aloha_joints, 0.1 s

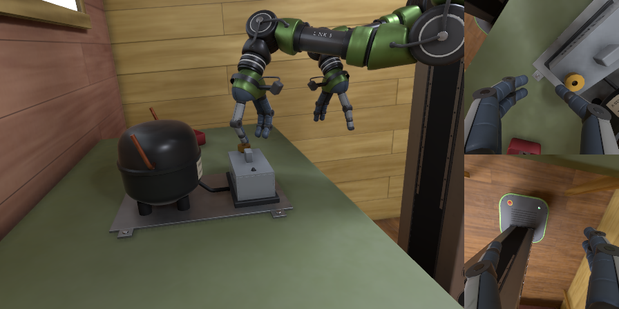R joints 2 -45 126 38 -94 72, 162 -158 910, 0 0 -100, 26 -97 0, 126, tips 0 -75 146, 12 74 147, -12 74 147. L joints -35 1 101 -36 -90 -109, 444 35 946, -4 -3 -100, 77 64 -5, 43, tips 0 31 145, 12 -30 147, -12 -30 147. Torso joints 772. Base. Camera 563 766 1154, -8 -94 -32, -99 11 -8
[-0.615, 0.014, 1.765, -0.626, -1.578, -1.907, 0.34, 0.000, 0.031, 0.145, 0.012, -0.030, 0.147, -0.012, -0.030, 0.147, 0.037, -0.777, 2.205, 0.664, -1.646, 1.250, 1.00, 0.000, -0.075, 0.146, 0.012, 0.074, 0.147, -0.012, 0.074, 0.147, 0.772, 0.000, 0.000, 0.000]

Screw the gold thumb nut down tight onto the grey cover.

[-0.558, -0.052, 1.833, -0.615, -1.558, -1.951, 0.33, 0.000, 0.029, 0.145, 0.012, -0.029, 0.147, -0.012, -0.030, 0.147, 0.035, -0.776, 2.204, 0.664, -1.646, 1.252, 1.00, 0.000, -0.075, 0.146, 0.012, 0.074, 0.147, -0.012, 0.074, 0.147, 0.772, 0.000, 0.000, 0.000]
